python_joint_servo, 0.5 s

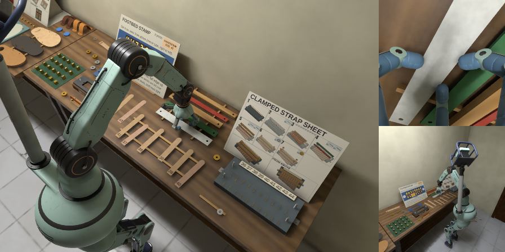R joints 7 35 105 1 32 -8, 471 -64 840, 1 -1 -100, 100 0 1, 47, tips 0 -33 134, 26 16 134, -27 16 134. Torso joints 268. Base. Camera -191 -637 1954, 48 39 -79, 63 -77 0
arm.servo_j([0.125, 0.602, 1.827, 0.024, 0.559, -0.143])
arm.gripper.move(0.047)
arm.move_thumb(0.000, -0.033, 0.134)
arm.move_index(0.026, 0.016, 0.134)
arm.move_middle(-0.027, 0.016, 0.134)
torso.move(0.268)
base.move(0.000, 0.000, 0.000)

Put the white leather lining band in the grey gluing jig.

arm.servo_j([0.132, 0.508, 1.832, 0.023, 0.649, -0.149])
arm.gripper.move(0.045)
arm.move_thumb(0.000, -0.031, 0.133)
arm.move_index(0.026, 0.014, 0.133)
arm.move_middle(-0.026, 0.014, 0.133)
